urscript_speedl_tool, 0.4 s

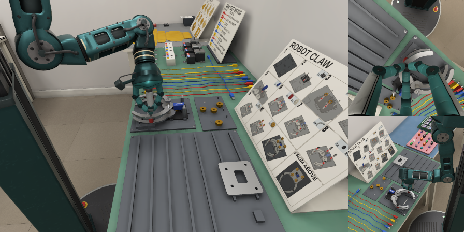R -86 373 562, 0 100 0, -20 0 98, 8, tips 0 -11 151, 12 7 152, -11 6 151. Base. Camera 446, -1 58 81, 100 2 0

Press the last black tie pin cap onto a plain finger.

speedl(in_tool([0.003, -0.002, 0.013, 0.00, 0.00, 0.00]), a=5)
rq_move(223)
set_thumb([0.000, 0.000, 0.000])
set_index([-0.003, 0.000, -0.003])
set_middle([0.000, 0.000, 0.000])
set_base([0.000, 0.000, 0.000])
